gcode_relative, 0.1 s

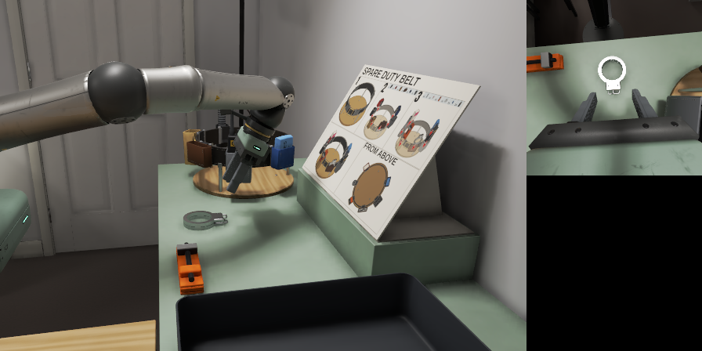R 598 55 101, -46 4 -89, 2 100 4, 62. Camera 448 -888 434, 22 92 -32, 97 -23 2

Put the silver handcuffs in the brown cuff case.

G91 G1 X-2.7 Y-1.0 Z-7.5 A-0.3 B0.8 C-0.6 S62.0
